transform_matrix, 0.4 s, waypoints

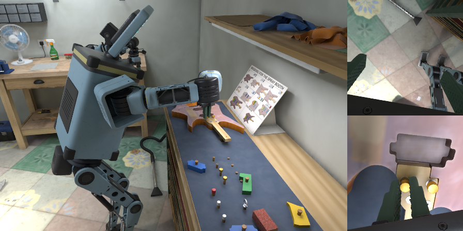R 536 -184 76, 1 0 -100, 100 8 1, 14. L 374 415 191, 1 0 -100, -2 -100 0, 110. Base. Camera -233 -1136 711, 45 77 -46, 86 -51 -2
right matrix: -0.077 0.997 0.005 0.536 0.997 0.077 -0.002 -0.184 -0.003 0.005 -1.000 0.076; gripper: 0.014
left matrix: 1.000 -0.017 0.011 0.374 -0.017 -1.000 0.000 0.415 0.011 0.000 -1.000 0.191; gripper: 0.110
base: 0.000 0.000 0.000

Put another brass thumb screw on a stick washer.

right matrix: 0.735 0.678 0.002 0.537 0.678 -0.735 -0.004 -0.184 -0.001 0.005 -1.000 0.073; gripper: 0.000
left matrix: 1.000 -0.017 0.011 0.374 -0.017 -1.000 0.000 0.415 0.011 -0.001 -1.000 0.191
